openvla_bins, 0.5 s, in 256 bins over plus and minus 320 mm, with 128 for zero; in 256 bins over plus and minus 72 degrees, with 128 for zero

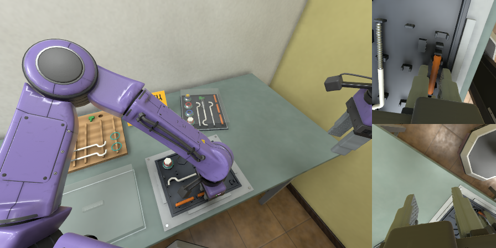R 377 40 399, 0 67 74, -41 68 -61, 50. L 68 226 541, 0 67 75, 37 69 -62, 19. Base. Camera 1433, 0 -67 -74

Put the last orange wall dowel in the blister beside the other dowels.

128 128 128 128 128 128 135 107 104 129 128 116 114 50 128 128 128
